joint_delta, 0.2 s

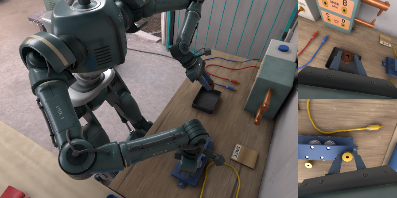R joints 72 33 -80 85 75 -88 -146, 514 -162 66, 0 0 -100, 28 -96 0, 36. L joints 86 58 -113 135 -156 80 102, 440 234 110, 69 14 -71, 19 -98 -1, 35. Torso joints 374. Base. Camera 596 -517 768, -37 59 -72, 86 52 -2

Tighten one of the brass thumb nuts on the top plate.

L500500500501500501500465 B500500500
